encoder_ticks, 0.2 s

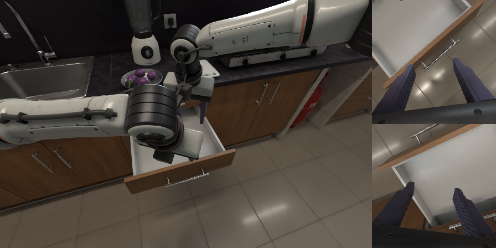R joints 113 17 -118 85 -78 72 -92, 545 -99 887, 19 -9 -98, 43 90 0, 71. L joints 85 14 -84 117 65 -93 74, 407 -36 884, 38 -15 -91, -43 -90 -3, 69. Torso joints 285. Base. Head -10 45. Camera 150 -14 1257, 70 -12 -71, -17 -99 0
3334,2242,711,3015,1164,2869,1001,71,3019,2207,1096,3377,2785,995,2895,69,285,0,0,2048,1935,2560

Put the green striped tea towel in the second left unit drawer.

3334,2241,711,3014,1164,2870,1001,71,3019,2210,1096,3378,2785,998,2889,69,285,0,0,2000,1936,2560
